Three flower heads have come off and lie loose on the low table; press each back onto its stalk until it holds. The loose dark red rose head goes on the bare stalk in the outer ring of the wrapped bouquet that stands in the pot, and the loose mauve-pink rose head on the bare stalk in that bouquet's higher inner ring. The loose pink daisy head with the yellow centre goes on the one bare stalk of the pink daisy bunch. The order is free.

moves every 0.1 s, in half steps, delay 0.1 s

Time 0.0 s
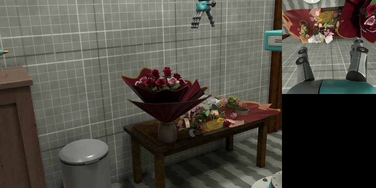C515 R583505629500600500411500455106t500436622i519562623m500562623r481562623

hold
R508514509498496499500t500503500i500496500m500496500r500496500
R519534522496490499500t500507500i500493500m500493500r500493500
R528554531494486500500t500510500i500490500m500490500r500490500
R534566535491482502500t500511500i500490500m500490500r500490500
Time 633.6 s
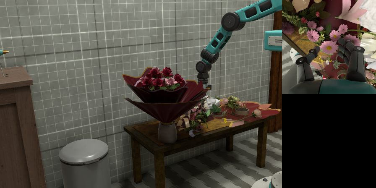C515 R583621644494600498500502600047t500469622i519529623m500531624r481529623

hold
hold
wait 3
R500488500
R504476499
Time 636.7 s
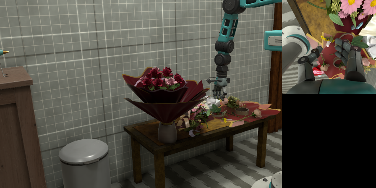C515 R610612637495600498470501595028t500478622i519520623m500521623r481520623

R533536487502458499500t500507498i500496499m500497499r500497499
R533538487502456499500t500501500i500499500m500499500r500499500
R529538488502456499500t500501500i500497500m500498500r500498500
R526538491502458499500t500502500i500499500m500499500r500499500
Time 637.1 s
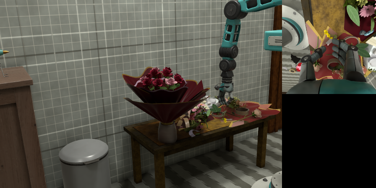C515 R618620634497600498441500581015t500485621i519514623m500515623r481514623

R526540491502458499500t500513495i500493498m500493498r500493498
R521538492502458499500t500501500i500498500m500498500r500498500
R516536494502460499500t500504499i500497500m500498500r500498500
R514534494502464499500t500509496i500494498m500494498r500494498
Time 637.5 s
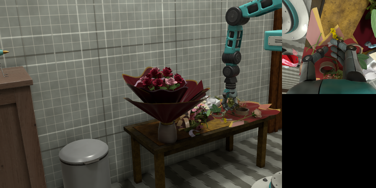C515 R623629632499600499418500557005t500490620i519510622m500511622r481510622

R512532495502468501500t500499501i500500501m500501500r500501500
R507530496500472500500t500505499i500497499m500497499r500497499
R507528498501476498500t500494504i500504502m500503502r500503502
R502522499t500495503i500503501
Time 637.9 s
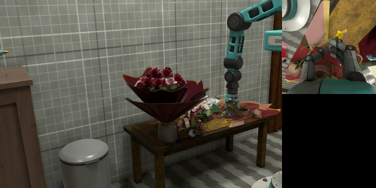C515 R625636631500600499407500536001t500493619i519508622m500509622r481509622

R502520499500496500500
hold
R500504500t500498500r500501500
hold
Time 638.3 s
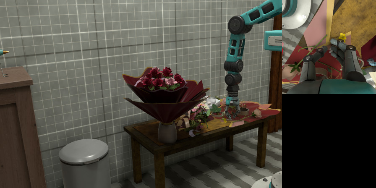C515 R625639631500600499405500533007t500488622i519511623m500511623r481510623

hold
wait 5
R500508500
R500514500
R500516500
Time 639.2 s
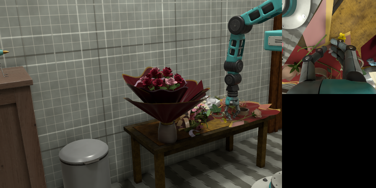C515 R625640631500600499406500533008t500487622i519511623m500511623r481511623

R498514499
R494508500
R489504503502504501500
R487502502500514500500
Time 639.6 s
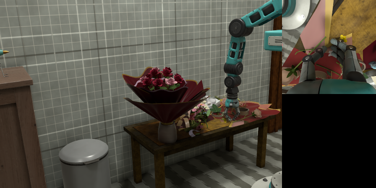C515 R625643631500600499406500533008t500487622i519511623m500511623r481511623

R485500500500524500500
R484500499500530500500
R482500499500534500500
R482500499500538500500
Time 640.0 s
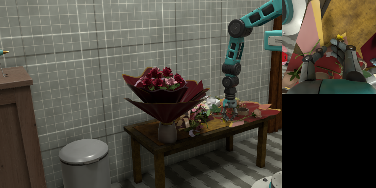C515 R621643632500600500412500548008t500487622i519511623m500511623r481511623

R482500499500540500500
R484500499500536500500
R486500498500532500500
R488500499500526500500
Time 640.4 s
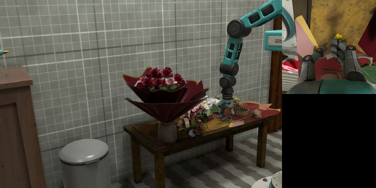C515 R617643631500600500429500571008t500487622i519511623m500511623r481511623

R492500500500520500500
R501498498
R506496495500504500500
R507494498498510499500
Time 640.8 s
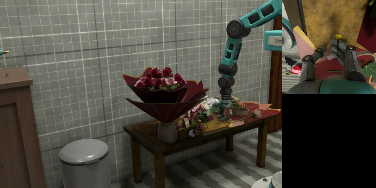C515 R616643631500600500441500581008t500487622i519511623m500511623r481511623

R506492500494518500500
R508490500492526500500
R510490503492530498500
R513488506490534497500
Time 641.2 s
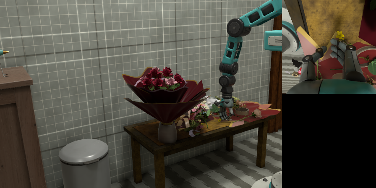C515 R617641630500600496452503588008t500487622i519511623m500511623r481511623

R516488509488538499500
R516490509488538499500
R518494509488538499500
R516496509488538499500
